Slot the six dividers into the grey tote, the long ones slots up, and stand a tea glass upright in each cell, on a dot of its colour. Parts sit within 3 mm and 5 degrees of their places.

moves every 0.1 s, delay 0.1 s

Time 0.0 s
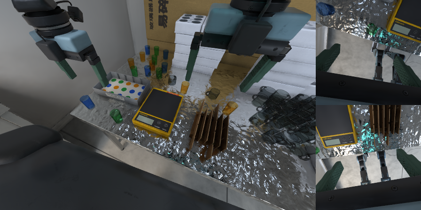C552 R533540299500600499595500469110e597500259 L447551315500600501595500470110e378496279 E518552

hold
R505500495
R513500488
R522500480
R530500472
R534499467e534505470
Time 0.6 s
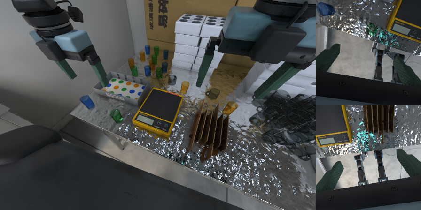C552 R542540290500600500595500469110e607502252 L447551315500600501595500470110e378496279 E518552

R535499466e533504466
R536500466e532507464
R537500466e531510462
R537500466e529513460
R537500465e526514458
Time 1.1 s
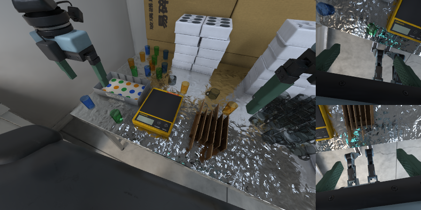C552 R562540271500600500595500469110e624507231 L447552315500600501595500470110e378496279 E518552

R533500468e521515462
R528499474e515512467
R520499481
R513500488
R506500494
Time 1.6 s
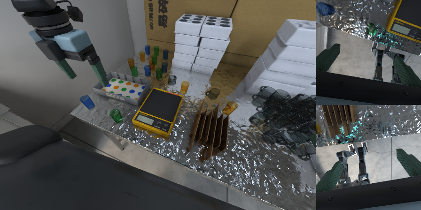C552 R576540259500600500595500469110e632513215 L447551315500600501595500470110e378496279 E518552

R502500498
hold
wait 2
L499500500
L496500501500499500500
L492500501501498500500
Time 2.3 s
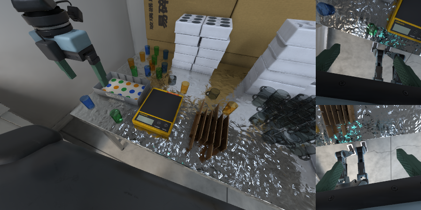C552 R576540258500600499595500469110e633513214 L447551315500600501595500470110e378496279 E518552

L489500502501497500500e493503493
L486500502501496500500e491503491
L483501502501495499500e488506489
L480502501500494499500e486509488
L478503501500494500500e485512488
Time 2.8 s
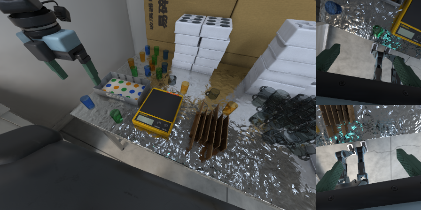C552 R576540258500600499595500469110e633513214 L438552317501600502598499479110e372500273 E518552

L477505500500494499500e485514487
L477507499500494498500e484518487
L478508499500494498500e484520488
L479510498499494498500e485522489
L481512497499495498500e486524490
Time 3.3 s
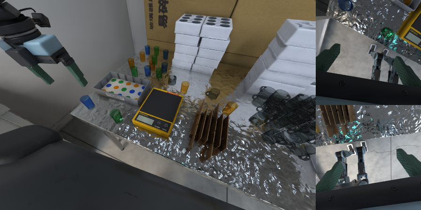C552 R576540258500600499595500469110e633513214 L426555316504600503599496489110e365508268 E518552

L485515497498496498500e488525493
L489517497498497497500e490528496
L493518496498498497500e491531498
L497518497498499497500
L501519498497501497500e497530505
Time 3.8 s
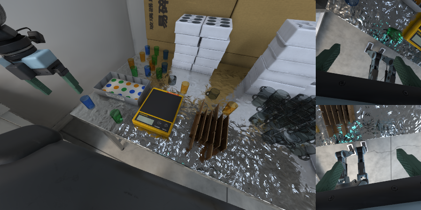C552 R576540258500600499595500469110e633513214 L419565315511599499599489496110e358527265 E518552

L506519498498503498500e500531510
L510518498498504498500
L514516499498505498500e505529516
L517515499499506499500e508527519
L520512501500507500500e512523522
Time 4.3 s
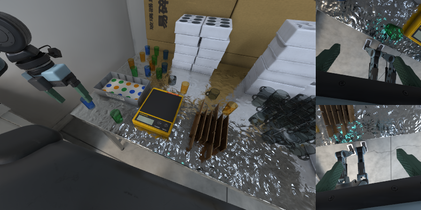C552 R576540258500600499595500469110e633513214 L425575314515599494598485489110e359543272 E518552

L520509501500508501500e514519523
L520508501501509502500e514514522
L521507501501509502500e514511522
L520504501502508502500e515508521
L519502501502508503500e516505521
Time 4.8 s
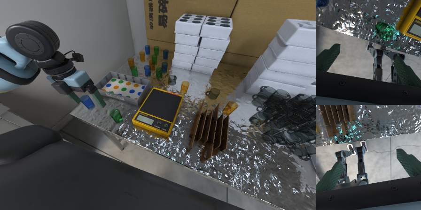C552 R576540258500600499595500469110e632513214 L436578314510599494596488473110e367550284 E518552

L517502501502508503500e514502518
L516501501503507503500e513500516
L513500501503506504500e512499515
L511499501502505503500e511499513
L510499501502504503500e509498511
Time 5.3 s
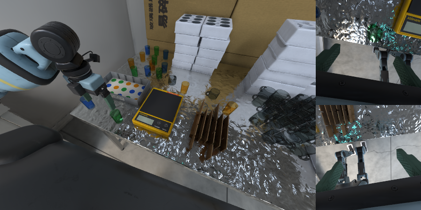C552 R576540258500600499595500469110e633513214 L445579315503600497592496461110e375551293 E518552

L508499501502504502500e509497509
L506499501502503502500e507498507
L503499500501502501500
hold
hold
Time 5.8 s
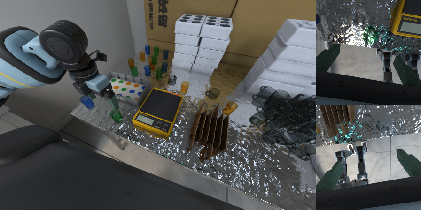C552 R576540258500600499595500469110e633513214 L447579315500600500590500456110e378550296 E518552

hold
B500496496
B500488489
B500479483
B500474479
B499473477
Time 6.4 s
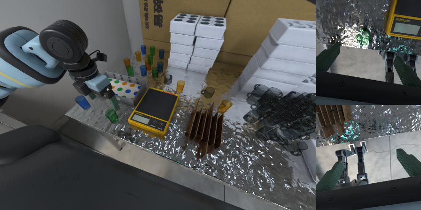C552 R576540258500600499595500469110e634513212 L447579315501600500590499456110e380550297 E518552

B499477480
B500484486
B500493493
L498501501500500500500
L498501501
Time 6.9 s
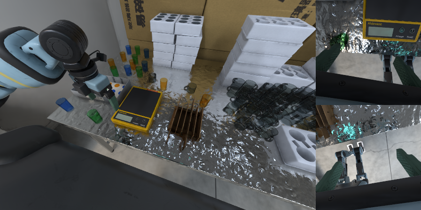C552 R576540258500600499595500469110e632513214 L447579315500600500590500456110e377550296 E518552

hold
hold
hold
hold
hold
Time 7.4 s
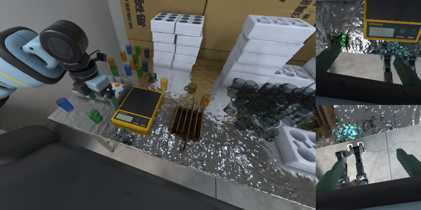C552 R576540258500600499595500469110e632513214 L447579315500600500590500456110e378550296 E518552

L511501500500500500460e509498508
L524503499500499500460e518496516
L535504499500499500460e526491522
L543505500500499500460e534488526
L548506499501499500460e541487527
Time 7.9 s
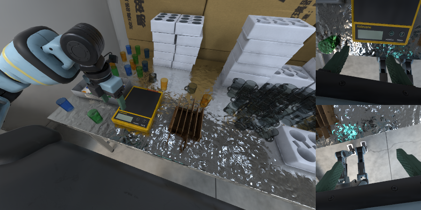C552 R576540258500600499595500469110e633513214 L462581315500600499590500457061e389546306 E518552

L550507499501499500460e544489525
L550506499500498500467e547495522
L550506499500498499500e547501518
L550506498e548503514
L550507498500499499500e549503511
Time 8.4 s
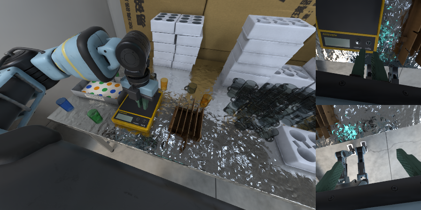C552 R576540258500600499595500469110e633513214 L490584315500600500592500460014e415545317 E518552

L551507499e549502508
L550507499501498500500
L551506499
L550507498500499499500
L549509498500499499500
